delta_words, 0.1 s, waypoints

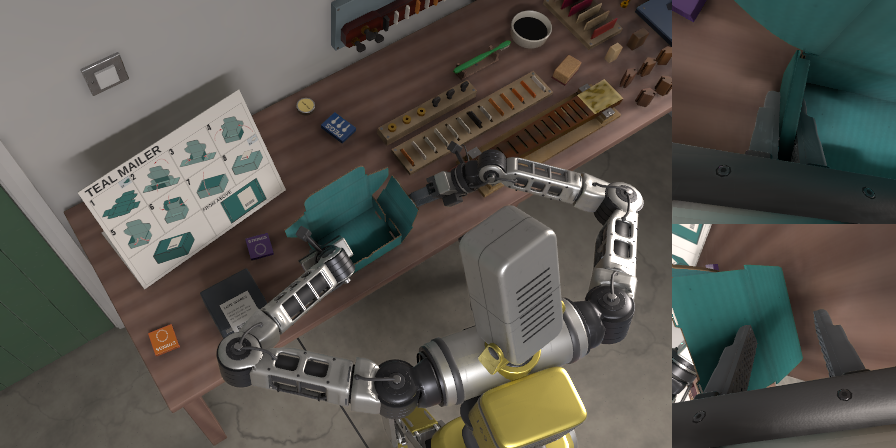R 197 1549 828, -77 63 -7, 57 74 35, 51. L -32 1609 722, -22 82 52, 84 -11 53, 9. Base. Camera 1638, 1 90 44, 100 -1 0

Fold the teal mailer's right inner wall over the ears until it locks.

R left 34 down 10 near 21 tipnear 3 tipleft 4 L right 1 away 1 tipnear 2 tipleft 3 close 3 B500500500
